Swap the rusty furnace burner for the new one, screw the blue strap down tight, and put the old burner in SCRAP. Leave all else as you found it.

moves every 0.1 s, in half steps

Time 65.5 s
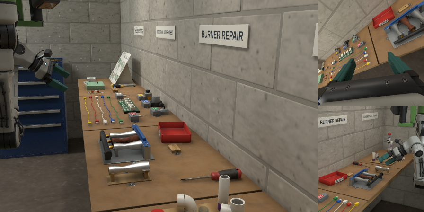C513 R401558598572558538513543411094e358597538

hold
B503498500
B510494500
R502500499 B520489500
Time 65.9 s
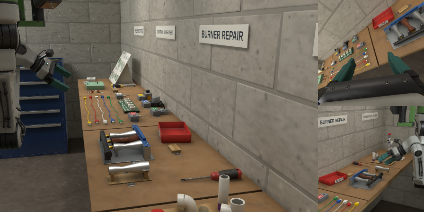C513 R404558597572558538513543411094e360597537

B528485500
B533482500
B535481500
B533483500
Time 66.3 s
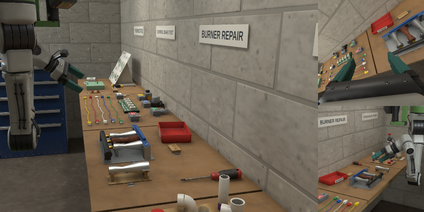C513 R420558593572558538512543411094e375597533

B527486500
B519489500
B510494500
hold
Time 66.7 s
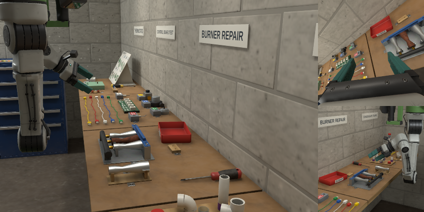C513 R428558591572558538512543411094e385597530

hold
hold
hold
hold
R511502499497502504462
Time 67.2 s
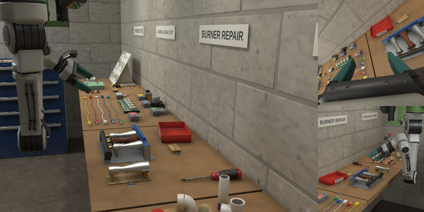C513 R428558591572558538513543411094e385597531

R527504499495506507500
R549506498491512512500
R567508497485516515500
R583508498482522517500e477468595
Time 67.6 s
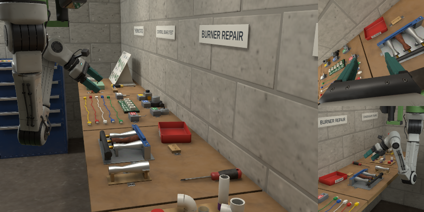C513 R439559590569567526500536407074e382595540

R594510496480524518500e470454612
R596510495480526518500e471440621
R596510495480526518500e480428621
R596510495477526517500e491418617
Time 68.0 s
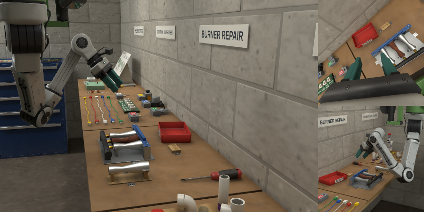C513 R460562590562579502478520405056e377583565

R593510495475526513500e516422601
R587508496478526510500e541442575
R578504496482524508500e556458552
R557502496485516506500e547472531
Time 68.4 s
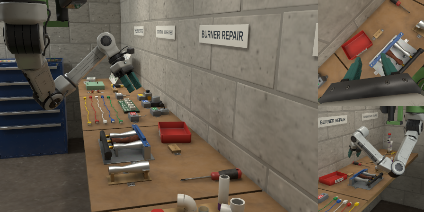C513 R477563589553582480460503408056e384569583

R536500499490510503500
R516500500
hold
hold
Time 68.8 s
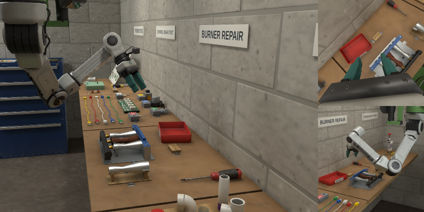C513 R480564589551582476457500410056e388567585

hold
hold
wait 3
R507502492504506498500
R516506480510514497500
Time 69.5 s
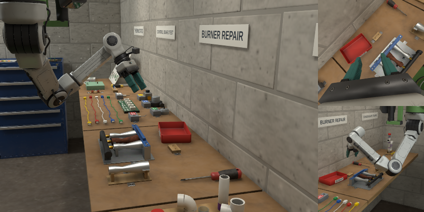C513 R481564588552582476456501410056e388567585

R531514460519524497500
R543520445525534495500
R554524432531544494500e538494507
R561526423536550494500e544488510
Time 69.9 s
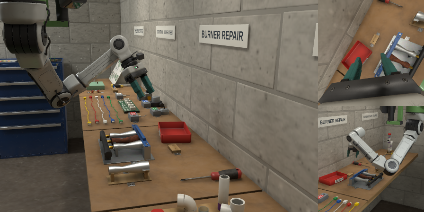C513 R489568577549585478436517425056e394567585

R563528420538554495500e553484510
R562528418537554496500e561482508
R563528420534554495500e566478507
R563528420534556495500e572474506
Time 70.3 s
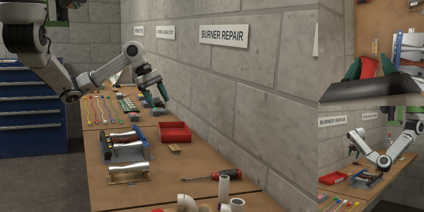C513 R503574560544588483414535462056e407563587

R563528420535556497500e579470502
R563528420533556498500e585466497
R563528420531556499500e587464489
R561528421531556499500e591464482
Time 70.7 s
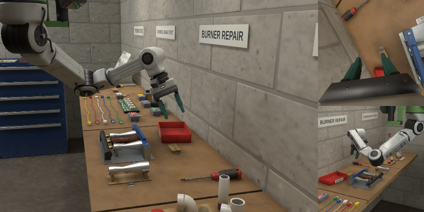C513 R517580543539591488409540510056e425555587

R563528420530556500500e593462474
R562528418530558500500e594462464
R563526420528558501500e594460455
R561528421529558502500e592462447
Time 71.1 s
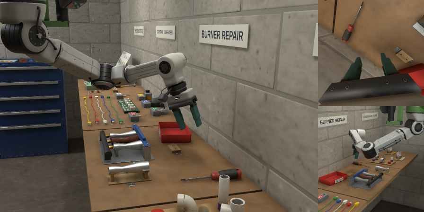C513 R530587526534594493423532555056e446547579

R561528421527558503500e589462438
R562528418527560503500
R563526420525560504500
R561528421523558505500
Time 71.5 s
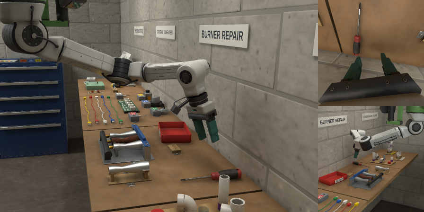C513 R544593509529596498454515587056e464539564

R556524428522554506500
R548520437518546504500
R535514456513534502500
R520510473508520502500
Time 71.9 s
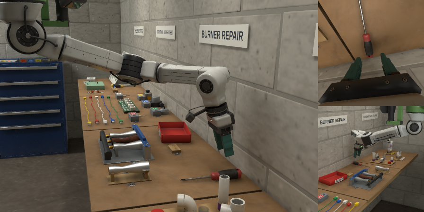C513 R554597496525597502486501599056e475535546

R509504488503510501500
hold
hold
hold
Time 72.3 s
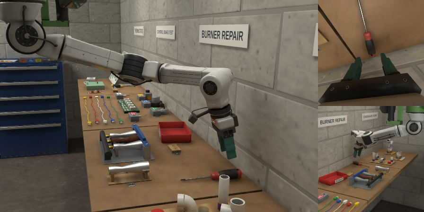C513 R555598494524597502490500600056e476535544

hold
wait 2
R505518502500498500500e503500494
R510538501500496500500
R514564501501496502500
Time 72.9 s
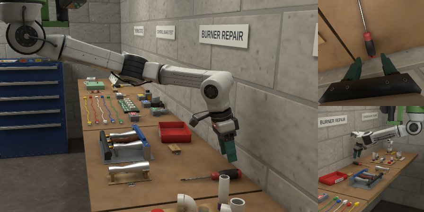C513 R556601494524597502489500599056e476536542

R515580503501496502500
R510574501500496500500
R504552503
R501526502
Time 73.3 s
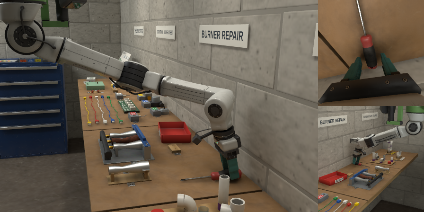C513 R559615495523597503486500599056e476542535

hold
hold
R500498500500500500460
R500498500500500500460
R499498498500500500460
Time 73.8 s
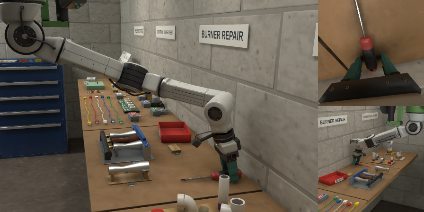C513 R559618495524597503486500599056e476542535

hold
R500500500500500500460
R500500500500500500462
hold
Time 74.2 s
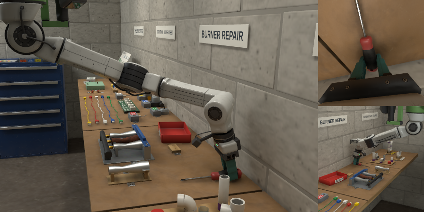C513 R559618495524597503486500599033e476542535

hold
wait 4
R500482500
R500462500
R501430497500502500500e505466522
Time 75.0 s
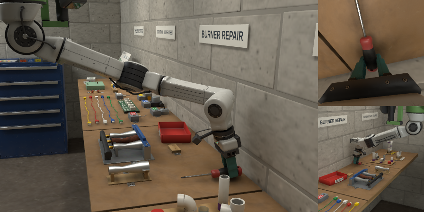C513 R559614495524597503486500599033e476541536

R497412495498508501500e506458528
R492418482493522499500e503470530
R485440465487538501500e495490528
R470460450480558497500e483512536
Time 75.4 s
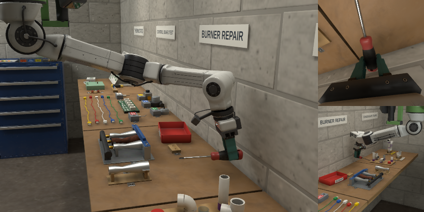C513 R558600492524597497497503600033e476535542

R452468442475572491500e473528547
R433466444473578485500
R418454449472578479500
R403444464471576472500
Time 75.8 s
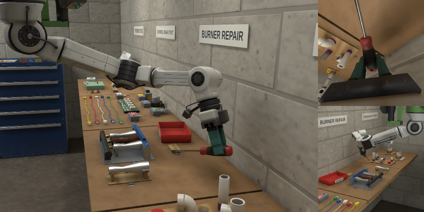C513 R546592480523592469548517586033e468542554

R389438481470572466500e421556577
R378438506468568463500e398564581
R371442527466562459500e374578574
R378458556463548461500e346596557
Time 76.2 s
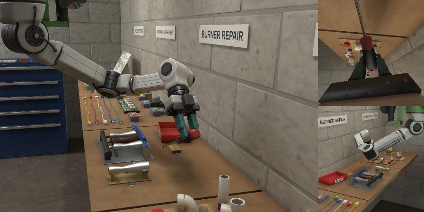C513 R523579479521576439588513546033e447556571

R387478576460532465500e328604531
R407496588461520474500e333596503
R430508589465510483500e358576482
R455516575477504492500
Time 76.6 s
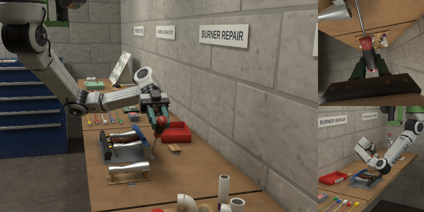C513 R501575495522551417597500525033e414576573

R475518555
R489512534504500503500
R494504522515500506500
R495496516524500507500
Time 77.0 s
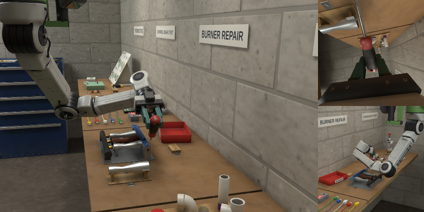C513 R496578505522546414597500524033e407577573

R497494520535500510500
R496494523543498513500
R495492521542498511500
R496494518542500509500e548424547
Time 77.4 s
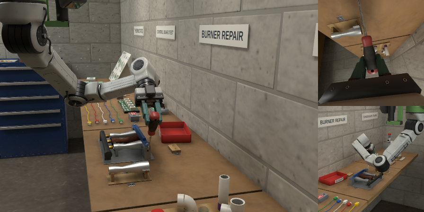C513 R495576508518569429597500524032e415565583

R494494522542500511500e555416543
R495492523544500510500
R496492523544500510500
R496494523544500510500
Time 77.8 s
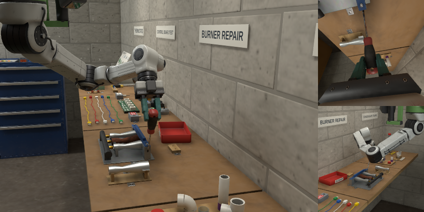C513 R494575512512587452597500524032e426549590

R495494521542500511500
R494494522542500511500
R495494523542500511500
R495494523544500510500
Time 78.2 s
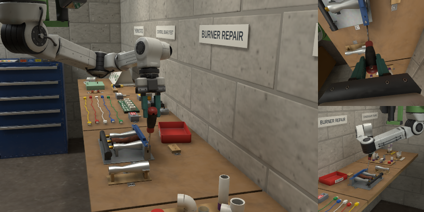C513 R493573517505598479597500524032e438535591

R494494522544500510500e563428481
R494494522544500510500e562414480
R495494523544500510500e564396472
R495494521540500510500e555398472
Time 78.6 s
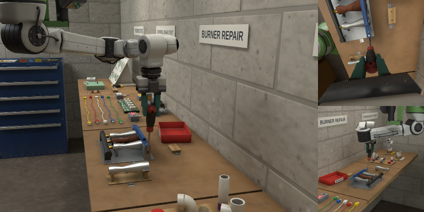C513 R492572521498600508597500524032e451518587

R495494516532500508500e544416469
R497492504519502506500e534438470
R501490490509504504500e524456478
R501484490499516503500e506476494
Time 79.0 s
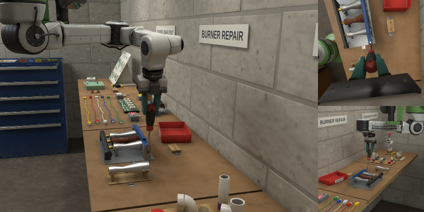C513 R492571522494597523597501523031e458504581

R500476500489532504500e484486513
R496468514481552506500e459498538
R492456523476570506500e444534551
R492452527474578503500e437568551
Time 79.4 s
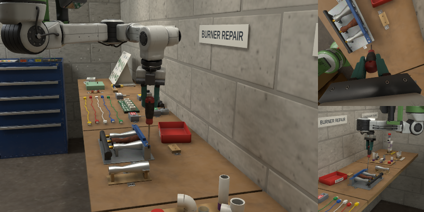C513 R491565523496599515600505494031e451505587

R493460529475580500500e439568543
R491472525482582501500e455542527
R487490518491584500500e470528516
R485502515497590499500e475514513
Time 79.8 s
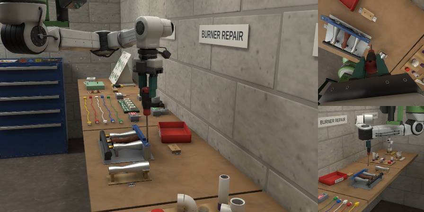C513 R489558529500600500574500433031e441515594

R482506517500598500500e477506513
R482506517500594500500e477502513
R487504514500580500500e482498510
R490502510500558500500
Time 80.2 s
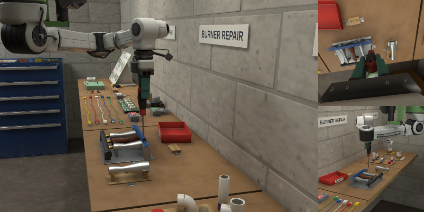C513 R486559532500600500524500403031e436516596

R494502506500536500500
R496500502500520500500
hold
hold
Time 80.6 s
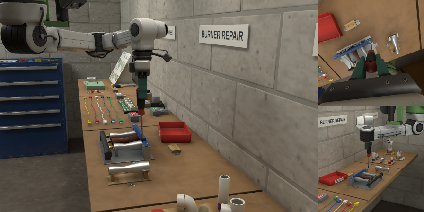C513 R485560533500600500500500400031e435516597

R500500500
hold
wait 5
R512502505
R525506509
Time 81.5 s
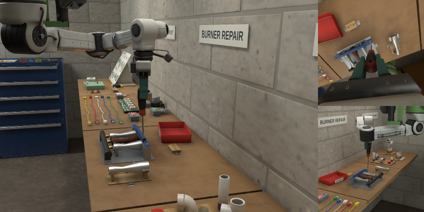C513 R486560534500600500500500400031e435516597

R523514508e505498497
R512518505e497492504
Re498494501
R500506500
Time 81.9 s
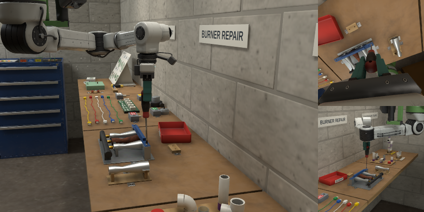C513 R489562535500600500500500400031e436515597

hold
hold
R498506501500452500500e496506502
R498506501500402500500
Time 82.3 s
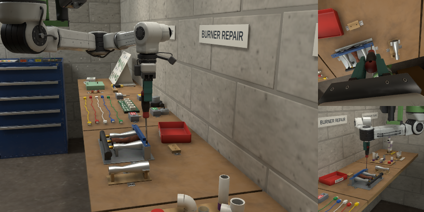C513 R489563535500600500523500403031e436515597

R498504501500380500500e496508502
R498502501500378500500
R498502501500378500500e496500502
R497502499500378500500e496496502
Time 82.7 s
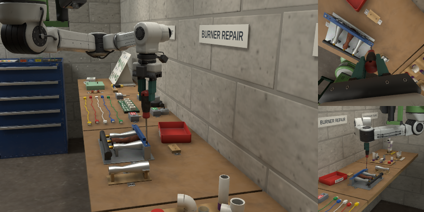C513 R489563535499600500590500456031e435516597

R497502499502376499500
R497502499502376499500e498506501
R497502499500378500500
R499502498500378500500e500498500
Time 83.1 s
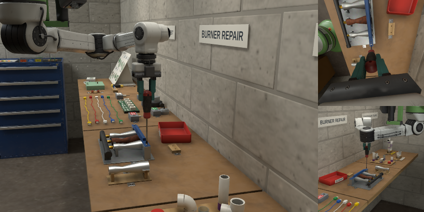C513 R488563535500600499591500542031e435517597

R499502498502378499500e499488503
R499502498502378499500
R499502498502378499500e504506495
R501502497501378502500
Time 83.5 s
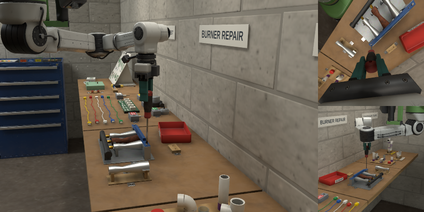C513 R488563534500600500535500594031e435517597

R501502497500378500500e504494498
R501502497500378500500e501486502
R502502499500378500500
R502502499501378502500
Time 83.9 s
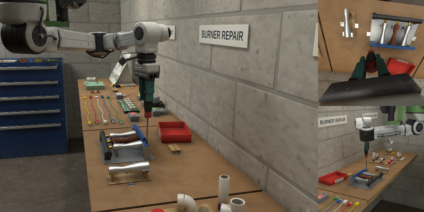C513 R488562534500600500450500586031e436516597

R502502499500378500500e504508495
R500502500500378500500e500494500
R501502502500378500500e500494500
R501502502500386500500e498502501
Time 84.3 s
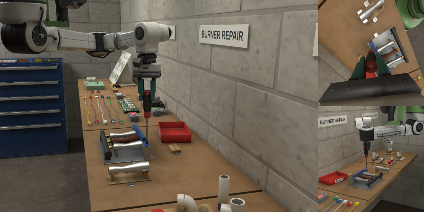C513 R489562534500600500400500505031e436516597

R500502500500426500500
hold
hold
hold
R500498500
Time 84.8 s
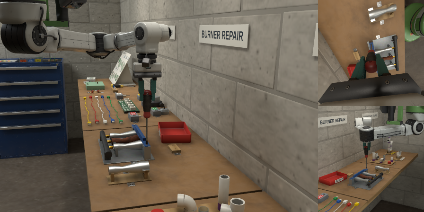C513 R489562534500600500401500483031e436516596

R500496500500508500500
R499494498500548500500
R497496499500594500500
R497498499500616500500
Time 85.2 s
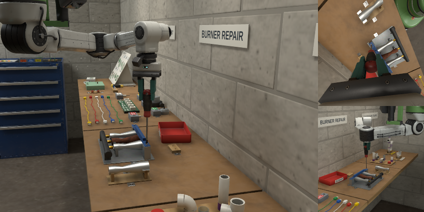C513 R489562534500600500404500528031e436516596

R497498499500620500500
R497498499500622500500
R498500501500622500500
R496500502500620500500
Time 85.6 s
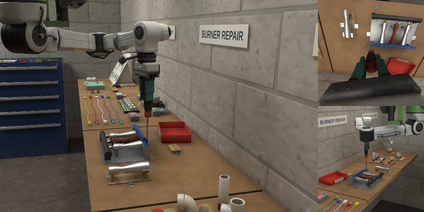C513 R488562534500600500461500592031e436517596

R496498502500620500500
R498498501500622500500
R499498503502622499500
R499500503502622499500
